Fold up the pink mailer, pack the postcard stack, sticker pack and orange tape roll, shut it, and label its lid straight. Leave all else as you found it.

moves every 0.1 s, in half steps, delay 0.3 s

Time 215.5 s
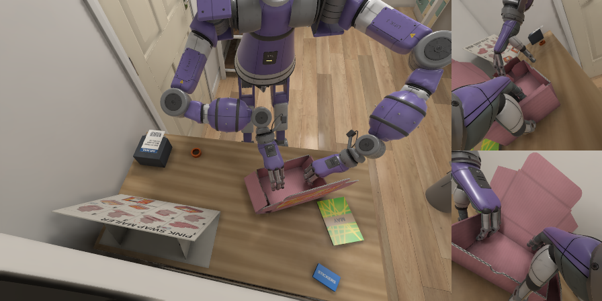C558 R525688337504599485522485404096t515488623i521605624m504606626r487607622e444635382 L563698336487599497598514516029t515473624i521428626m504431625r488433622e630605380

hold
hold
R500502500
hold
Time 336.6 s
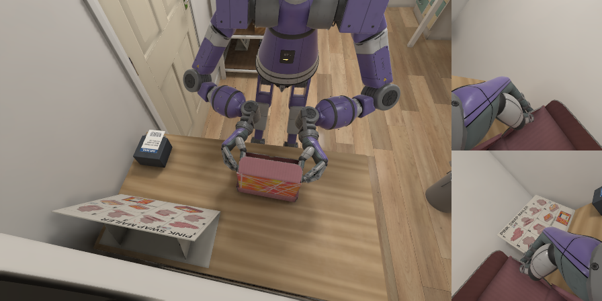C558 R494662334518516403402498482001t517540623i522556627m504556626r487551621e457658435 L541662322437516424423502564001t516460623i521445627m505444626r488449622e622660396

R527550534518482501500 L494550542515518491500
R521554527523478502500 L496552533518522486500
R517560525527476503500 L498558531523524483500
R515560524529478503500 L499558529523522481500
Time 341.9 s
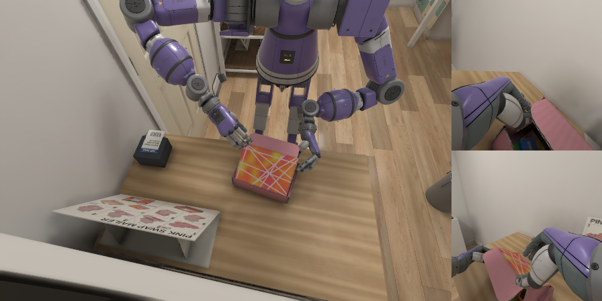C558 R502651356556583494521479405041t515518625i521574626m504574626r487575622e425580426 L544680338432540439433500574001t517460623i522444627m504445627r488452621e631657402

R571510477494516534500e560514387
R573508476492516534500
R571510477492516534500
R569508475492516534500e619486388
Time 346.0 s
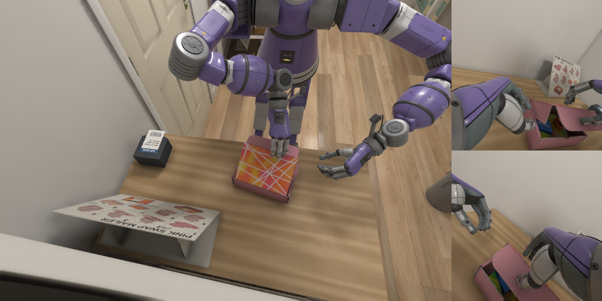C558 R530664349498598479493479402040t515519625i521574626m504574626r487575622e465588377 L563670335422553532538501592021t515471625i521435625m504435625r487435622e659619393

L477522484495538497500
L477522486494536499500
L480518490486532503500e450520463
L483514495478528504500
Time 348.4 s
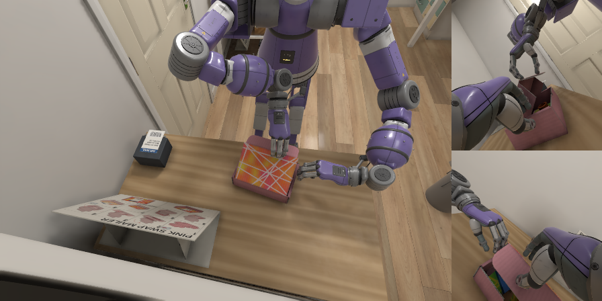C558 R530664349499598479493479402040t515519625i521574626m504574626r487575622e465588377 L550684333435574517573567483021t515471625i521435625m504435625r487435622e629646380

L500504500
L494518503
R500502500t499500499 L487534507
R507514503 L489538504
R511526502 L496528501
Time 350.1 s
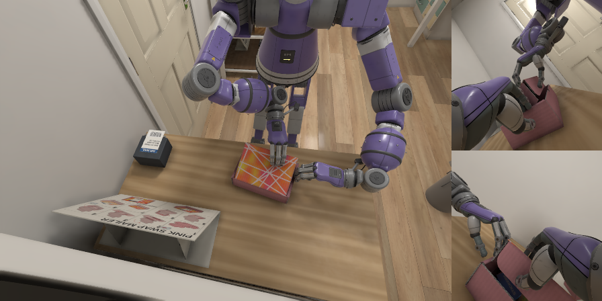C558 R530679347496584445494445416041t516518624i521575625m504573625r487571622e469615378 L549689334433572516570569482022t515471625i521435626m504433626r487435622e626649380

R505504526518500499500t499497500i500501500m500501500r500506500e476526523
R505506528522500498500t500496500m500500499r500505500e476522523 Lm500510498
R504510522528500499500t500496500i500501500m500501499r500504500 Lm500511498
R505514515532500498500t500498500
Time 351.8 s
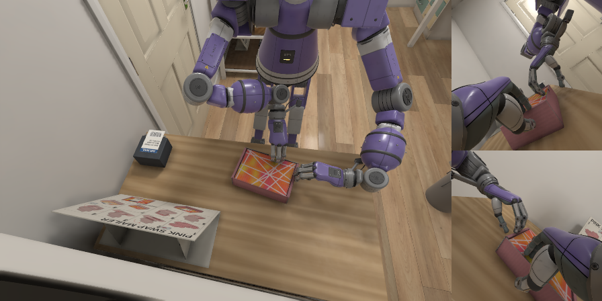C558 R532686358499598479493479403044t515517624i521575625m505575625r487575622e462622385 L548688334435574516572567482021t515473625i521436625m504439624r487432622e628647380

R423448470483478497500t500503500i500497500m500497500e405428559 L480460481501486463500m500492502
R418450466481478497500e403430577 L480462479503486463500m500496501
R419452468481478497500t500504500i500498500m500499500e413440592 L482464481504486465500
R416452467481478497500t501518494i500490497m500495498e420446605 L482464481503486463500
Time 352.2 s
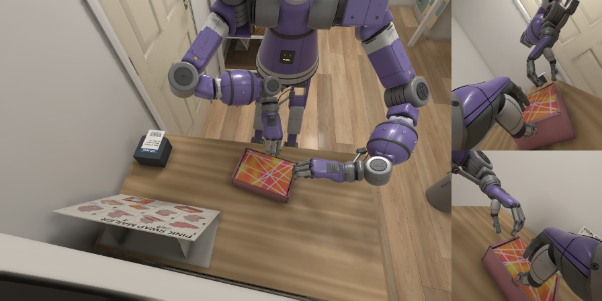C558 R522673354502596472503471404024t515528623i521567625m504568625r487567622e446609392 L546678330452587512586549489039t515481625i521426625m504428624r487425622e634639375

R417454469481476497500t500499500i500501500m500500501e433456608 L480466481503486463500
R419452468481476497500m500501501 L480464479501486463500
R425458469485480497500 L482470481502488467500
R451472479489488498500 L490478488500492480500
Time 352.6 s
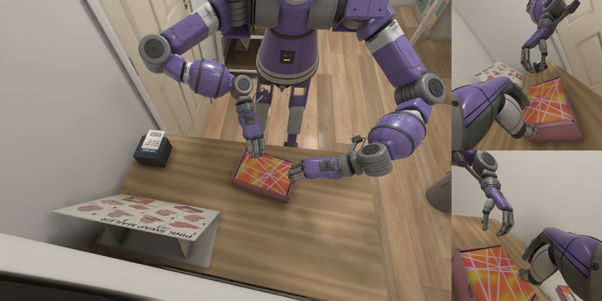C558 R506662346509591459517458411008t516538621i521559624m504563624r487566622e429597412 L543671326476596511597525499040t515481625i521426625m504426625r487425622e631629366

R482492493 L497494496500496492500
hold
hold
hold
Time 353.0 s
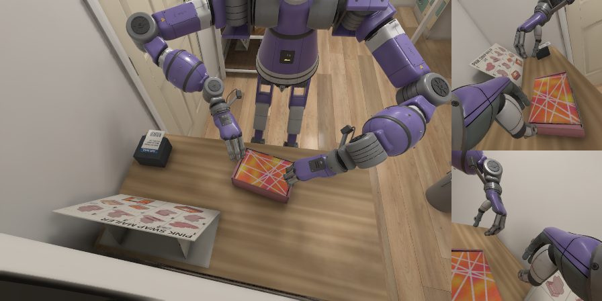C558 R493655341515587453527450417022t515528624i521565625m504566625r487566622e424594425 L541666323493599510600506506040t515481625i521426625m504426625r487425622e627625361

L498502500
hold
hold
hold
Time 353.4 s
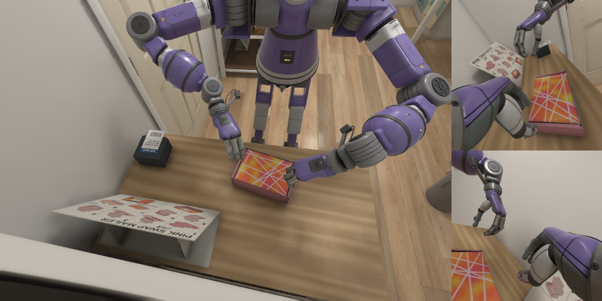C558 R493655341515587452527450418023t515528624i521565625m504566625r487566622e424595425 L541665323494599511600505507040t515481625i521426625m504426625r487425622e626624361

R500502502
R502502502500498500500
R506504501502496500500
R510506500502496498500
R514508501502496498500e501512496
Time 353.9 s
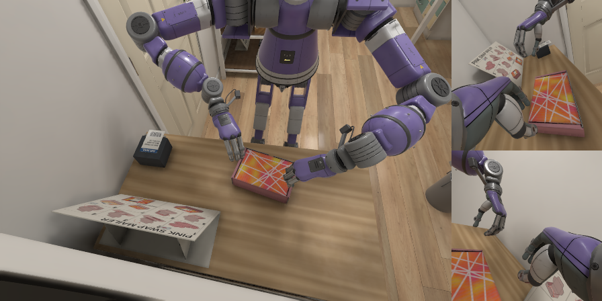C558 R493655341516587452527450418023t515528624i521565625m504566625r487566622e424595425 L541666323494599511600505507040t515481625i521426625m504426625r487425622e626625361

R519510503504494497500e502518498
R525512505503490495500e503522495
R529512505503490495500e503524495
R532516506505490493500e503530495
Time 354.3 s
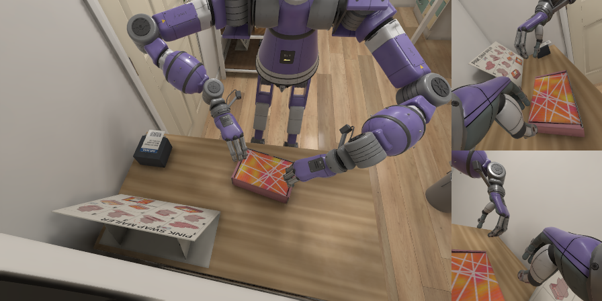C558 R496656341518587454529451418023t515528624i521565625m504566625r487566622e424596424 L541666323494599511600505507040t515481625i521426625m504426625r487425622e626625361

R534512506504488491500e506530497
R536516507504486491500e506536497
R540512507502486489500e506538499
R540514509502486487500e508544500
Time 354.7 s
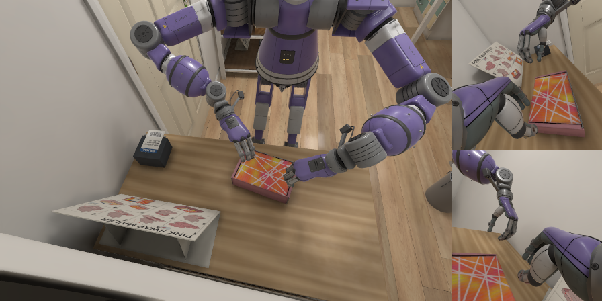C558 R503659343526587459533452419023t515528624i521565625m504566625r487566622e425602423 L541666323494599511600505507040t515481625i521426625m504426625r487425622e626625361

R540510509501488486500e509546504
R541510511501488484500e510552508
R538506509501488484500e512552512
R534504510499488482500e514554518
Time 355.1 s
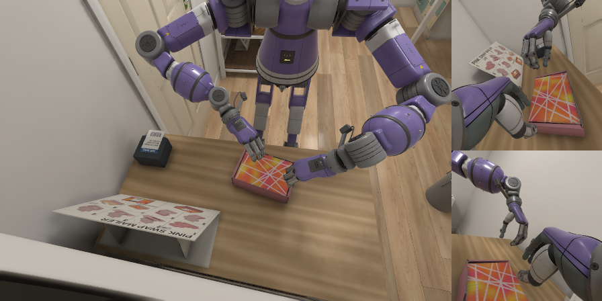C558 R512662345537585464537450421023t515528624i521565625m504566625r487566622e427611423 L541666323494599511600505507040t515481625i521426625m504426625r487425622e626625361

R530502509498490480500e515556524
R522502508498494478500e515558528
R515498505496498476500e519558535
R507500505494500477500e520558541
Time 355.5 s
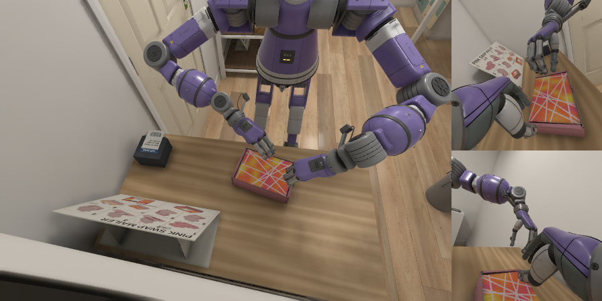C558 R520662347551580468537446425023t515528624i521565625m504566625r487566622e429622426 L541666323494599511600505507040t515481625i521426625m504426625r487425622e626625361

R496500503492502477500
R486502503492506477500
R474502503492510479500
R462506505490514479500
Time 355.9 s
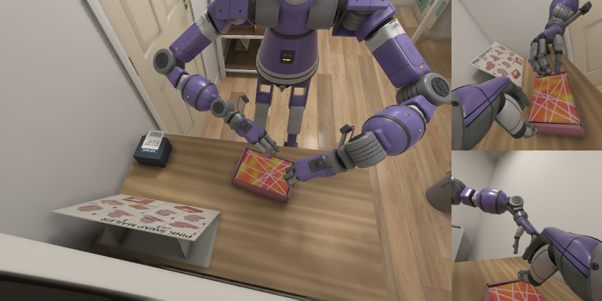C558 R522662348564569465528437427023t515528624i521566625m504566625r487566622e433633434 L541666323494599511600505507040t515481625i521426625m504426625r487425622e626625361

R450510507490518481500e527538570
R439516509491520483500
R427518514490524488500
R420524519490526492500
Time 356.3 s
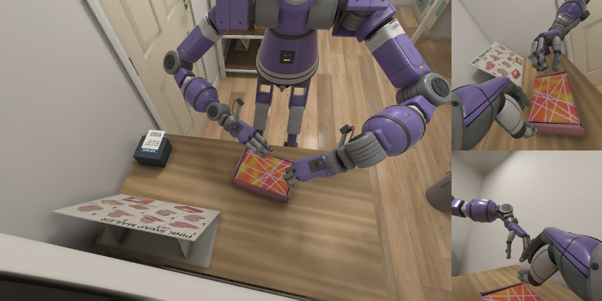C558 R515662349569557455512430429023t515528624i521566625m504566625r487566622e438642447 L541666323494599511600505507040t515481625i521426625m504426625r487425622e626625361

R411526527491530494500
R405528534491530498500
R398530544494532501500e525494579
R394530553495534505500e523486577
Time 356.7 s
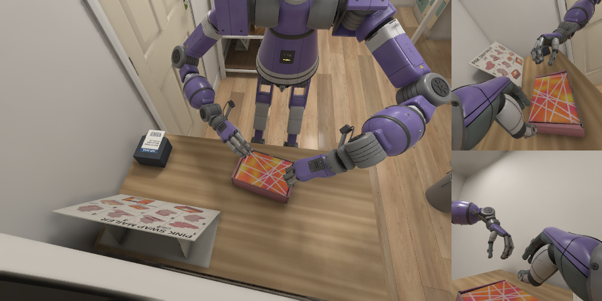C558 R500665351565549441496426433023t515528624i521566625m504566625r487566622e442645459 L541666323494599511600505507040t515481625i521426625m504426625r487425622e626625361

R393528559495534507500
R396524564496532511500
R395520571497530515500
R398516574499530516500e520468561
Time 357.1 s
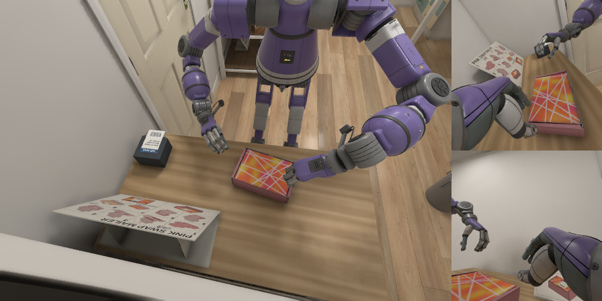C558 R475672362546547424481422440023t515528624i521566625m504566625r487566622e448643479 L541666323494599511600505507040t515481625i521426625m504426625r487425622e626625361

R406510575499528516500e519464556
R410504576499526518500e518464552
R416498575502524520500e517462548
R424496571502522520500e516464542
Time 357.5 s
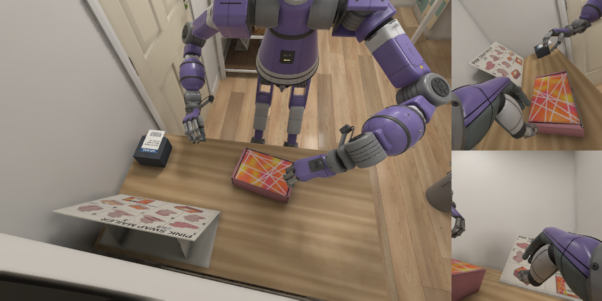C558 R455675375526549417478419445023t515528624i521566625m504566625r487566622e451638490 L541666323494599511600505507040t515481625i521426625m504426625r487425622e626625361

R431490568502520520500e517466537
R440490562501516518500e514470530
R446486557503514516500e509466527
R454484549503512514500e508472521
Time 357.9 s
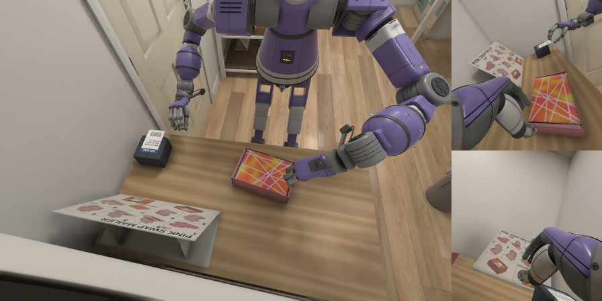C558 R436674390504552415481417448023t515528624i521566625m504566625r487566622e454630500 L541665323494599510600505507040t515481625i521426625m504426625r487425622e626624361

R463486542503510514500e507476517
R468486535500508512500e507482513
R475488527500506510500e504482511
R483492519501506506500
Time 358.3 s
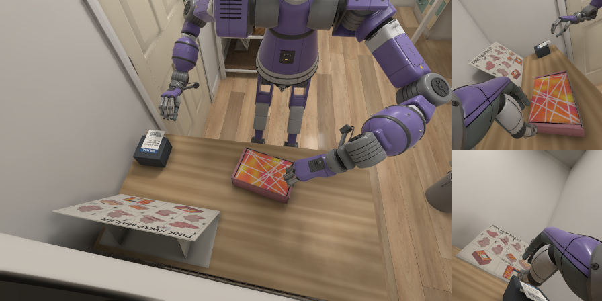C558 R424671403489553416486416448023t515528624i521566625m504566625r487566622e457621507 L541666323494599511600505507040t515481625i521426625m504426625r487425622e626625361

R492496510501504504500
hold
R498500500
R500500500
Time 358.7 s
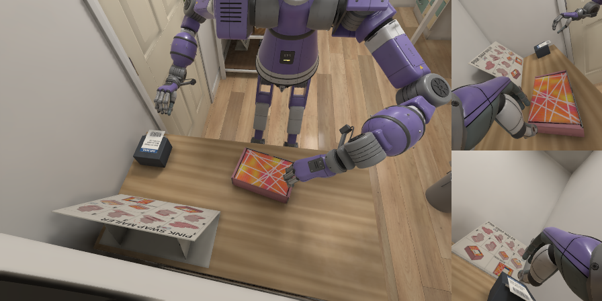C558 R420669407483553417489415448023t515528624i521566625m504566625r487566622e457619508 L541666323494599511600505507040t515481625i521426625m504426625r487425622e626625361

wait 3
R480532493497498507500
R461564487494498511500
R451576479494500513500
R455568478496500511500
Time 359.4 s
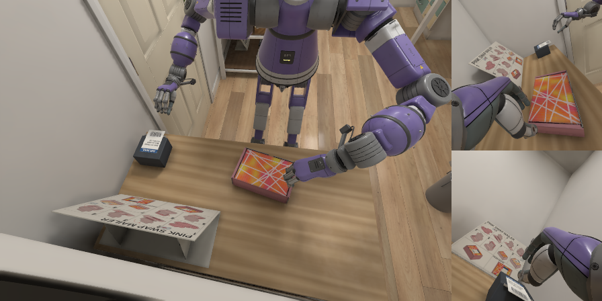C558 R419669407482553417489415448023t515528624i521566625m504566625r487566622e457621507 L541666323494599511600505507040t515481625i521426625m504426625r487425622e626625361

R468546471497500507500
R481526465
R491510465
R494504469
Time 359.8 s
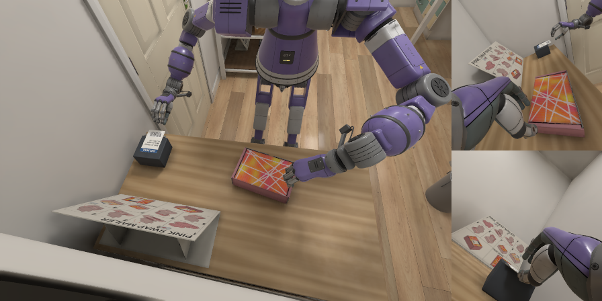C558 R411682404479548415497412452023t515528624i521566625m504566625r487566622e453632498 L541666323494599511600505507040t515481625i521426625m504426625r487425622e626625361

R494500471
R495500472
R497500482
hold
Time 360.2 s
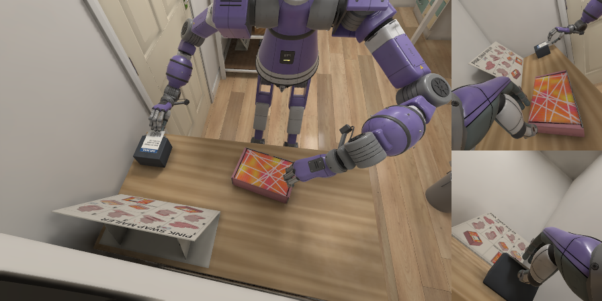C558 R408686396478547414498412453023t515528624i521566625m504566625r487566622e451637491 L541666323494599511600505507040t515481625i521426625m504426625r487425622e626625361

hold
Rt500502500i500499500m500497500r500497500
Rt500505501i500496501m500495500r500495500
Rt500504500i500496500m500495500r500495500
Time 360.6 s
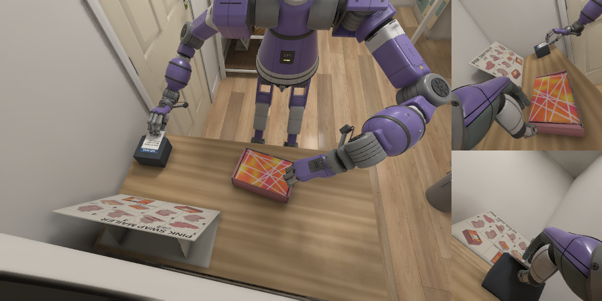C558 R407686393478547414497412452023t515528624i521566625m504566625r487566622e450638489 L541666323494599511600505507040t515481625i521426625m504426625r487425622e626625361

Rt500505500i500495500m500494500r500495500
Rt500505500i500494500m500494500r500495500
Rm500494500r500495500
Rt500505500i500494500m500494500r500494500
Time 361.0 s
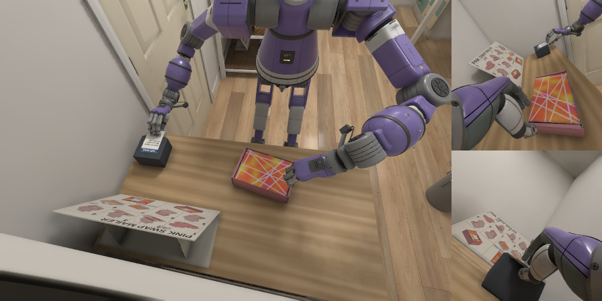C558 R407686393478547414497412452013t515532624i521561625m504560626r487560622e450638489 L541666323494599511600505507040t515481625i521426625m504426625r487425622e626625361

Rt500505500i500494500m500495500r500494500
Rt500505500i500494500m500499500
Rt500503499i500497499m500498499r500495500
Rt500507497i500495497m500496497r500496500
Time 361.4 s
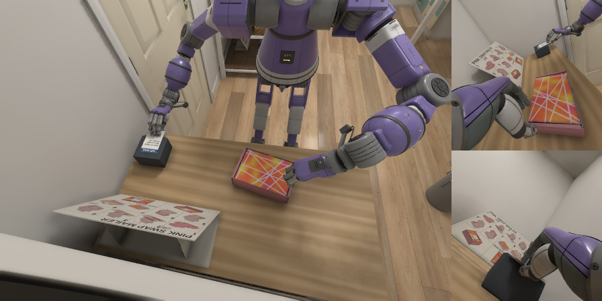C558 R407686393478547414497412452003t515537625i521556626m504554626r487553622e450638489 L541666323494599511600505507040t515481625i521426625m504426625r487425622e626625361

Rt501511496i500493496m501494497
Rt501512496i500493496r501497499
hold
Rt501510496r501496498
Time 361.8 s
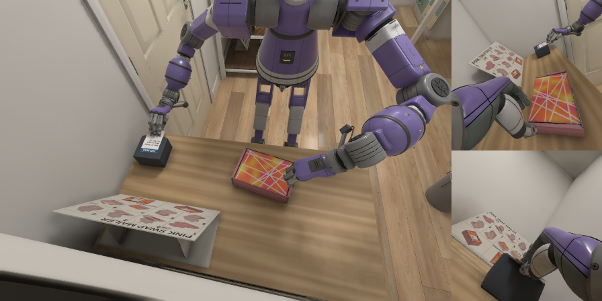C558 R407685393478547414498412453000t515539624i521554626m504553625r487550622e450638489 L541666323494599511600505507040t515481625i521426625m504426625r487425622e626625361

hold
R500504500
Rt501509497m500496498r500497499
R500504500e480482493
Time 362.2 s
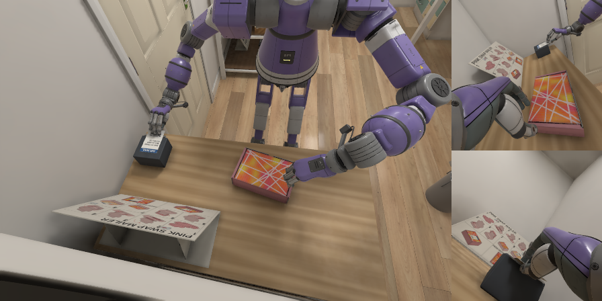C558 R407685393478546414498412453000t516540624i521554625m504553625r487549622e450638489 L541666323494599511600505507040t515481625i521426625m504426625r487425622e626625361

Re465468488
Re458462483
Re460464481
Re461466477
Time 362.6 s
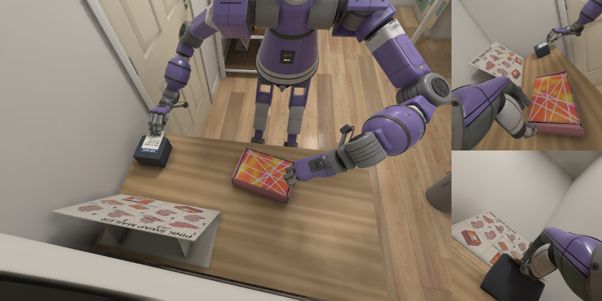C558 R407685393478546414498412453000t516540624i521553625m504553625r487549622e449637489 L541666323494599510600505507040t515481625i521426625m504426625r487425622e626625361

Re460464473
R498492500502500500500 L487500507
R498474500e477460496 L471500518502500500500
R500460502m500497499r501497498e478450502 L471500518
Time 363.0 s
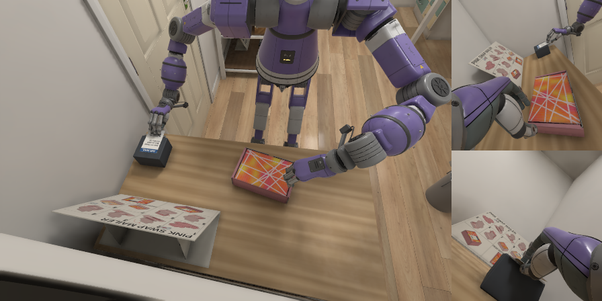C558 R407685392478546414498412453000t516540624i521553625m504553625r487549622e438627483 L541666323494599511600505507040t515481625i521426625m504426625r487425622e626625361

R501452506e481444508
R505444507r501500500e484440511
R513436506e489434516
R539446493e500454522
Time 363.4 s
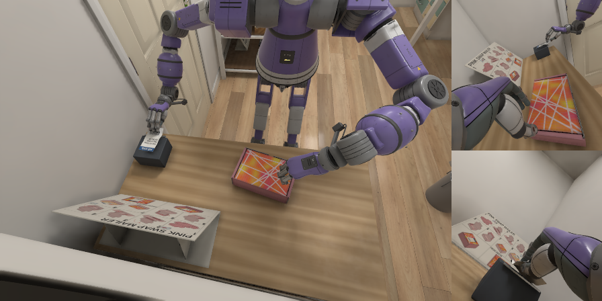C558 R407679393478547415498412452000t515542623i521552624m504551625r488546621e435621483 L536666325494599511600505507040t515481625i521426625m504426625r487425622e624625360

R569466475498502502500e513488526
R586482461498504502500e516514519
R592492458500504502500e516530511
R595498456500504500500e518542507
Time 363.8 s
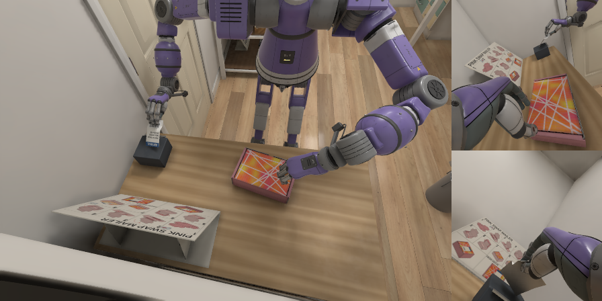C558 R413668393478548415498413452000t515542623i521552625m504551625r488547621e433609486 L536666325494599511600505507040t515481625i521426625m504426625r487425622e624625360

R593498456
R594498458500502500500
R596498458500504502500
R595500456
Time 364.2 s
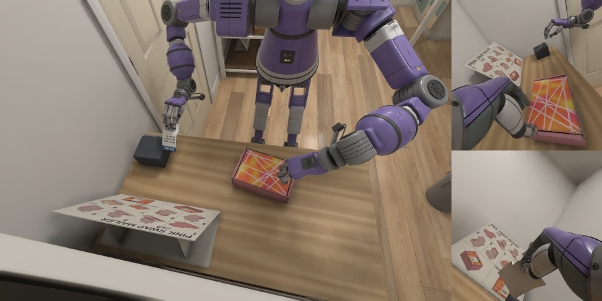C558 R435666383474547416497412452000t515542623i521552625m504551625r488547621e438617490 L536666325494599512600505507040t515481625i521426625m504426625r487425622e624625360

R595498456500502500500e549580491
R595498456500502500500e554580484
R595500456502502502500
R595500456502502502500
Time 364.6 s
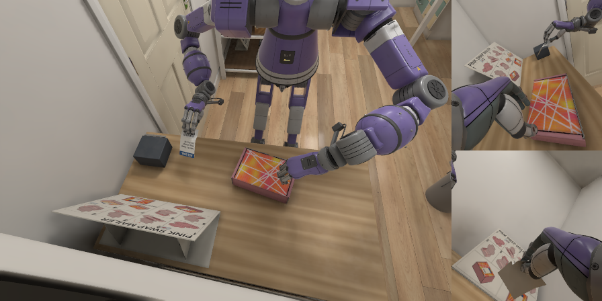C558 R452666375471547416496412452000t515542623i521552625m504551625r488547621e445630491 L536666325494599511600505507040t515481625i521426625m504426625r487425622e624625360

R597500455500502500500
R597498455500502500500
R597500455500502500500
R597498453500502500500
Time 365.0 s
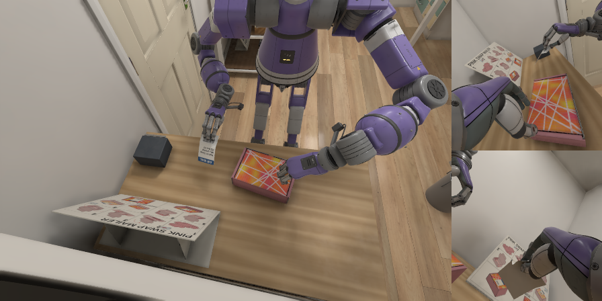C558 R472665366469547417496412452000t515542623i521552625m504551625r488547621e459647487 L536666325494599511600505507040t515481625i521426625m504426625r487425622e624625360

R593498456500502502500e580548448
R593498456500502502500e578540447
R593500456502502500500t502508497e571532444
R592502456500502500500e551526434
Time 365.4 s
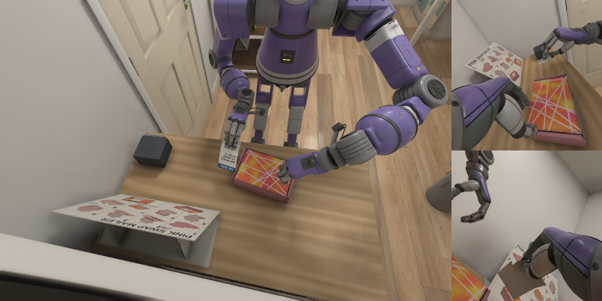C558 R495665355466546418495412452000t515542623i521552625m504551625r488547621e482664476 L536666325494599511600505507040t515481625i521426625m504426625r487425622e624625360

R580510462500502500500e523518428 L500500500
R556526475e499512443
R529538491e488504468
R509546506e486500492
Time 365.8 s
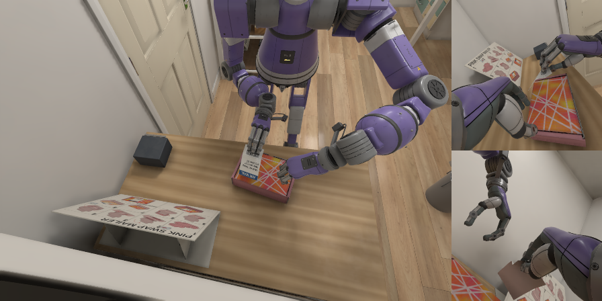C558 R513666347464546419495412452000t516542623i521552625m504551625r488547621e493670463 L536666325494599511600505507040t515481625i521426625m504426625r487425622e624625360

R505542515500500500500e493498503
R506540519e495498507
R507538517
R504528511
